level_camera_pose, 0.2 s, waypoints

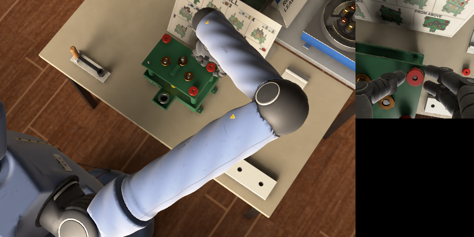R 44 1527 632, 0 100 0, 88 1 -48, 33, tips 0 -28 177, 15 27 178, -15 27 178. Base. Camera 2509, -5 96 28, 100 5 0
R511882408500600500588501452033t500500500i500500500m500500500 B500500500

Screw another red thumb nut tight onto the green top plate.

R511882408500600500588501452019t500507499i500494500m500494500
